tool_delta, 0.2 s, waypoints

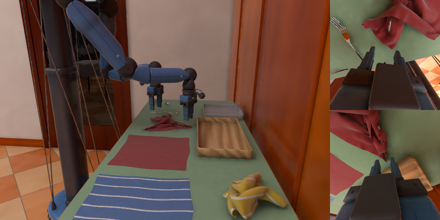R 120 407 1210, -1 100 0, 61 1 79, 30. L -57 386 1349, 0 100 0, -61 0 -79, 56. Base. Camera 468, 0 29 96, 100 1 0

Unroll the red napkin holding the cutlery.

R500500500500500500500 L500500500 B500500500
